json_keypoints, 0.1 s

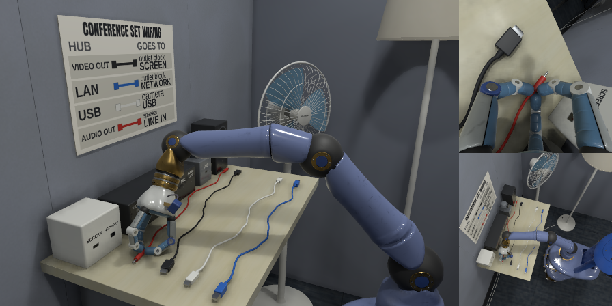R 610 269 6, 6 55 -83, 90 34 28, 7, tips 0 -12 132, 10 6 132, -10 6 133. Base. Camera 156 792 441, 40 -87 -30, -91 -42 0
{"arm": {"points": [603.5, 203.1, 105.6, 598.0, 264.8, 2.0, 622.5, 274.0, 9.7], "thumb": [0.0, -11.8, 132.1], "index": [10.2, 6.1, 131.9], "middle": [-9.6, 6.1, 132.7]}, "base": [0.0, 0.0, 0.000]}

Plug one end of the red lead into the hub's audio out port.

{"arm": {"points": [604.5, 203.6, 110.3, 602.3, 266.6, 7.7, 620.3, 273.3, 13.4], "thumb": [0.0, -8.8, 130.7], "index": [5.2, 3.3, 129.7], "middle": [-5.5, 3.1, 129.1]}, "base": [0.0, -0.3, 0.000]}
